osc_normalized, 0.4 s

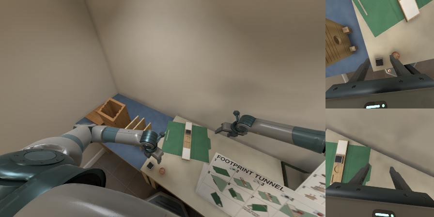R 680 -225 117, 33 11 -94, 13 -99 -7, 76. L 353 176 90, 5 -1 -100, -26 -96 0, 76. Base. Camera 131 29 812, 65 25 -72, 36 -93 0

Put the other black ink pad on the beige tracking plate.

[-0.001, 0.003, 0.001, 0.000, 0.000, 0.000, -0.20, -0.093, 0.050, 0.005, 0.009, 0.013, -0.029, -0.19, 0.000, 0.000, 0.000]
